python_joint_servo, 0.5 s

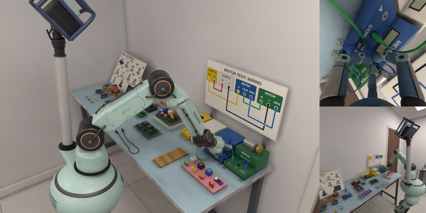R joints 25 46 101 124 29 -148, 629 -201 76, 75 7 -66, 66 9 75, 2, tips 0 -7 129, 10 4 133, -8 4 132. Torso joints 299. Base. Camera -311 -998 998, 48 73 -48, 83 -56 -2
arm.servo_j([0.438, 0.795, 1.767, 2.161, 0.514, -2.591])
arm.gripper.move(0.002)
arm.move_thumb(0.000, -0.007, 0.129)
arm.move_index(0.010, 0.004, 0.133)
arm.move_middle(-0.008, 0.004, 0.132)
torso.move(0.299)
base.move(0.000, 0.000, 0.000)

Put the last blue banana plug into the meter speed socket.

arm.servo_j([0.437, 0.803, 1.761, 2.165, 0.515, -2.594])
arm.gripper.move(0.000)
arm.move_thumb(0.000, 0.002, 0.123)
arm.move_index(-0.009, -0.005, 0.116)
arm.move_middle(0.011, -0.006, 0.116)
